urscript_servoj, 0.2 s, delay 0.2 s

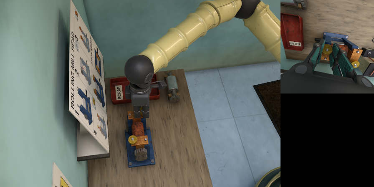R joints 154 62 33 94 -65 -92 46, 679 -553 204, 0 -1 -100, 47 88 -1, 25. Torso joints 415. Camera 898 -49 1143, -22 -51 -84, -89 45 -4
servoj([2.6844, 1.0750, 0.5716, 1.6350, -1.1314, -1.6045, 0.8090])
rq_move(197)
set_torso([0.415])

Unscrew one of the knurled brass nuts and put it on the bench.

servoj([2.6274, 1.1112, 0.6677, 1.6336, -1.1728, -1.6452, -0.0279])
rq_move(218)
set_torso([0.414])
